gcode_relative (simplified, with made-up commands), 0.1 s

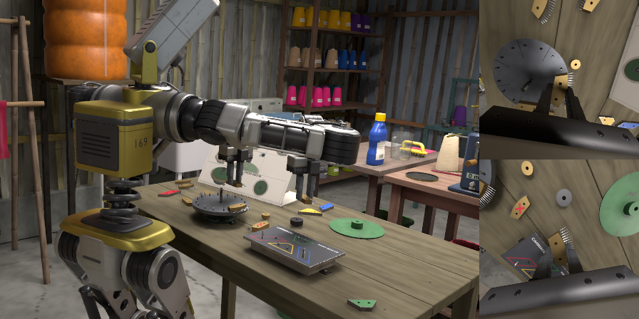R 339 -360 132, 0 0 -100, 77 -64 0, 25. L 405 -87 115, 0 0 -100, 93 -36 0, 25. Base. Camera -916 -807 534, 86 46 -22, 48 -87 6

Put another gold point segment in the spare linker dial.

T1 G91 G1 X0.0 Y0.0 Z0.0 A0.0 B0.0 C0.0 S0.3
T2 G91 G1 X1.3 Y-3.1 Z-7.3 A0.0 B0.0 C0.0 S0.4
